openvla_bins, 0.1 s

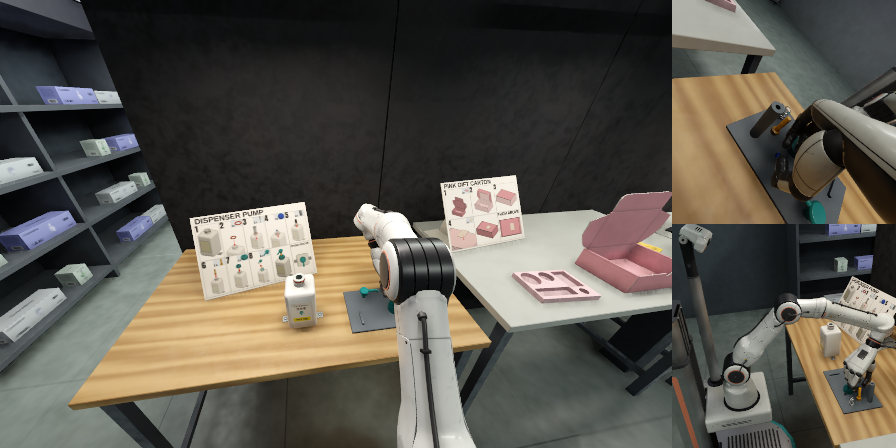R 205 254 804, 0 87 48, 56 40 -72, 5, tips 25 48 155, 25 86 157, 9 62 105, -14 57 94, -30 56 85. Base. Camera 1374, 0 -88 -48

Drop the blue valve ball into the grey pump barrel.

128 131 130 128 128 128 9 128 128 128 128 128 128 128 128 128 128 128 128 128 128 128 128 128 128
